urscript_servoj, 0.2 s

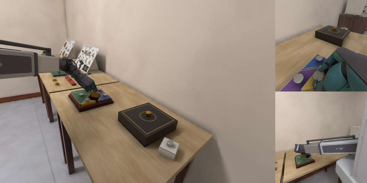R joints -56 78 127 -49 -77 143, 543 448 81, 49 25 -83, 44 -90 -1, 5, tips 16 28 122, 16 64 122, 7 33 70, -8 29 64, -17 31 56. Torso joints 685. Base. Camera 376 -388 448, 48 78 -40, 87 -48 11
servoj([-0.9711, 1.3665, 0.127, -0.8501, -1.3444, 2.4884])
rq_move(240)
set_thumb([0.016, 0.028, 0.122])
set_index([0.016, 0.064, 0.122])
set_middle([0.007, 0.033, 0.070])
set_ring([-0.008, 0.029, 0.064])
set_little([-0.017, 0.031, 0.056])
set_torso([0.685])
set_base([0.000, 0.000, 0.0000])

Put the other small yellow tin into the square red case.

servoj([-0.9715, 1.3585, 0.129, -0.8510, -1.3396, 2.4944])
rq_move(255)
set_thumb([0.018, 0.043, 0.117])
set_index([0.017, 0.051, 0.120])
set_middle([0.007, 0.032, 0.071])
set_ring([-0.008, 0.029, 0.063])
set_little([-0.016, 0.031, 0.057])
